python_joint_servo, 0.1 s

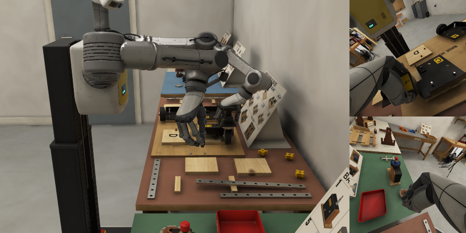R joints 91 99 -91 119 -95 105 -10, 429 -479 1073, 28 -4 -96, -63 -77 -15, 0, tips 18 45 134, 26 55 136, 6 56 134, -11 55 131. L joints 91 24 -104 58 -47 97 47, 565 34 944, -1 13 -99, 100 2 -1, 38, tips 14 -21 133, 24 -80 135, 7 -71 135, -11 -76 131. Torso joints 737. Base. Camera 392 -1513 1508, -3 94 -33, 100 3 -2
right.servo_j([1.580, 1.721, -1.582, 2.074, -1.659, 1.826, -0.169])
right.gripper.move(0.000)
right.move_thumb(0.018, 0.045, 0.134)
right.move_index(0.026, 0.055, 0.136)
right.move_middle(0.006, 0.056, 0.134)
right.move_ring(-0.011, 0.055, 0.131)
left.servo_j([1.589, 0.415, -1.818, 1.010, -0.823, 1.687, 0.815])
left.gripper.move(0.038)
left.move_thumb(0.014, -0.021, 0.133)
left.move_index(0.024, -0.080, 0.135)
left.move_middle(0.007, -0.071, 0.135)
left.move_ring(-0.011, -0.076, 0.131)
torso.move(0.737)
base.move(0.000, 0.000, 0.000)

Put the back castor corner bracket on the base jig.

right.servo_j([1.579, 1.723, -1.582, 2.076, -1.660, 1.825, -0.168])
right.move_thumb(0.018, 0.046, 0.132)
right.move_index(0.025, 0.053, 0.135)
right.move_ring(-0.011, 0.054, 0.131)
left.servo_j([1.585, 0.395, -1.828, 0.983, -0.821, 1.707, 0.817])
left.gripper.move(0.023)
left.move_thumb(0.015, -0.050, 0.126)
left.move_index(0.024, -0.067, 0.132)
left.move_middle(0.006, -0.062, 0.132)
left.move_ring(-0.011, -0.073, 0.130)
